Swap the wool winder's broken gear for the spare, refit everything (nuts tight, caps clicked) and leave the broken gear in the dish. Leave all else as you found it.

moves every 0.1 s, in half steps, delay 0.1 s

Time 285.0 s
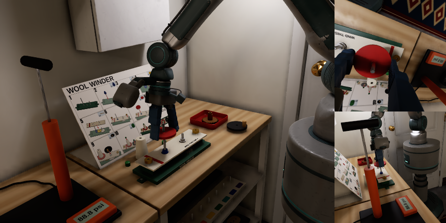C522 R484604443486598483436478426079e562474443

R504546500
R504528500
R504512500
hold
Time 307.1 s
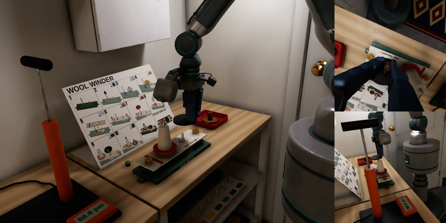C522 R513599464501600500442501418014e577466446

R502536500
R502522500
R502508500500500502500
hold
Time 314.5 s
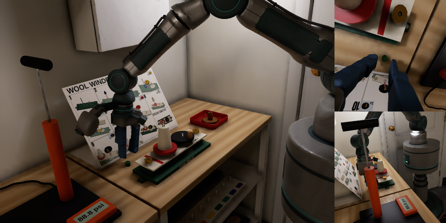C522 R456622449491599490435487425032e538500445

hold
R504498500
hold
hold
R502504500
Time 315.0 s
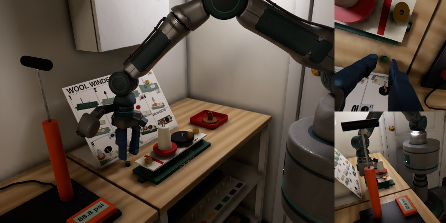C522 R456623449491599490435486425032e538501445

R502514500
R502526498
R502532498
R502528500
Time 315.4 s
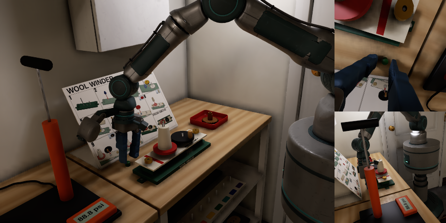C522 R456627449491599490435486425032e536503445

R504518500
R506506503
R507500505
hold
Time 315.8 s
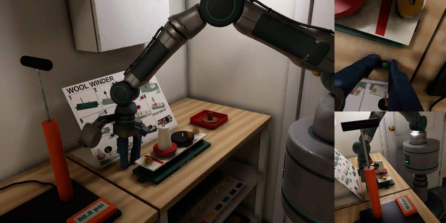C522 R456631449491599490435486425032e535505446

hold
hold
R502496500500500500475
hold
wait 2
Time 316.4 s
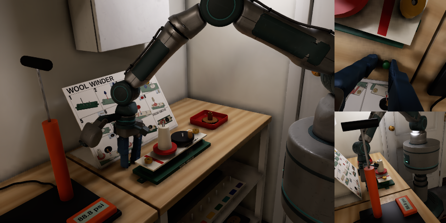C522 R456631450491599490435486425030e535505446

hold
hold
hold
hold
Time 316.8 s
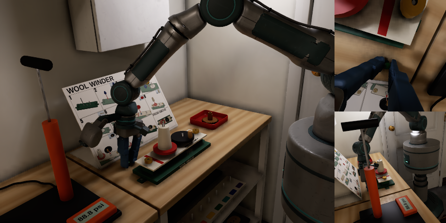C522 R456631450491599490435486425016e535505446

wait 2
R502480500
R502460500
R504432500
R506414499
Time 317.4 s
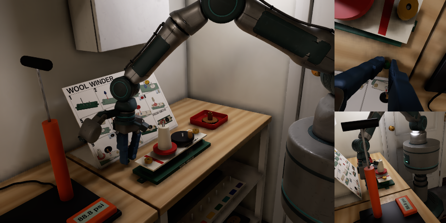C522 R456626450491599490435486425016e536503446

R508400499
R516398500
R530396500
R548396500
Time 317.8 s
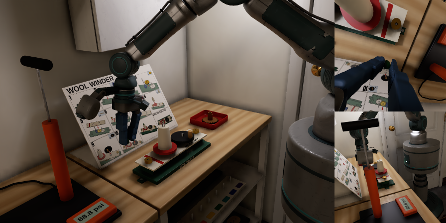C522 R458607450490599490435486425016e543493445

R567404498
R583418498
R595436497
R601456498
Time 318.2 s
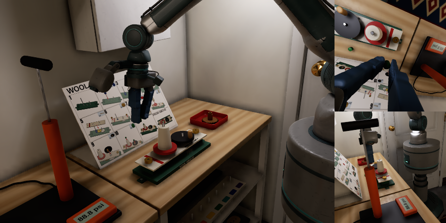C522 R472588449490599490435486425016e558478443

R591486499
R571512498
R540528499
R516528500
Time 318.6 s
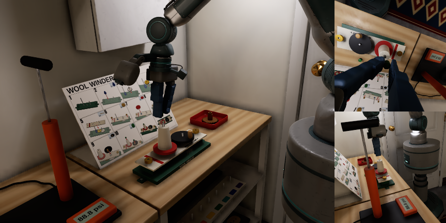C522 R488587449490599490435486425016e571468442

R504522500
R502512500
R504504500
hold
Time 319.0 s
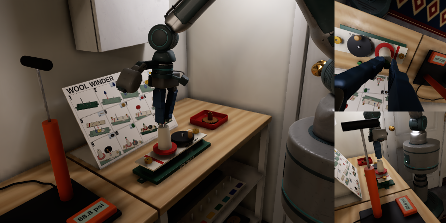C522 R489591449491599490435486425016e570469442

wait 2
R502500500
R502504500
R502504500
R504502500
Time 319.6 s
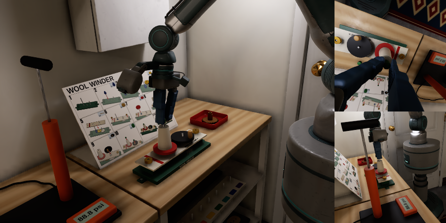C522 R489592449491599490435486425016e569470442

R504502500
R502502500
R502502500
R502502500
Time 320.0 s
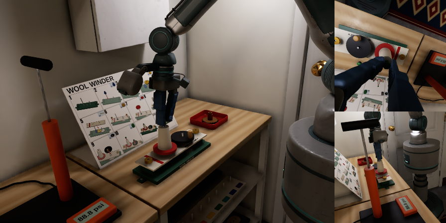C522 R489593449491599490435486425016e569470442

R502502500
R502506500
R502508500
R502510500
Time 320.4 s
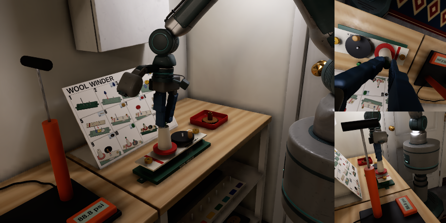C522 R489594449491599490435486425016e568470442

R502508500
R502508500
hold
R502498500
hold
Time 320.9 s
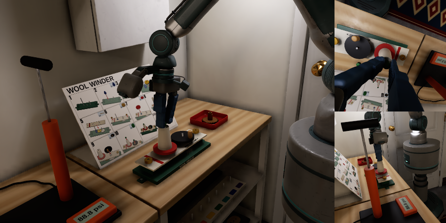C522 R489595449491599490435486425015e568471442

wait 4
R502498502500500500516
R504498502
hold
hold
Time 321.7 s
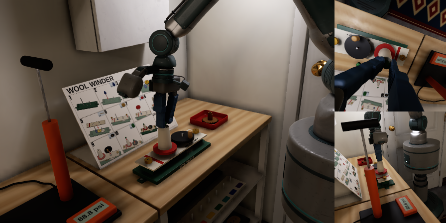C522 R489595449491599489435486425017e568471443

hold
R504498500
R502496500
R500490498
R500484498
R500474496
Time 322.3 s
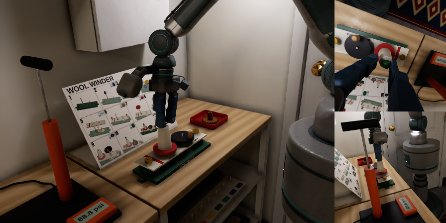C522 R489594449491599489435486425032e568470442

R502466498
R503464510
R502470532
R499488558
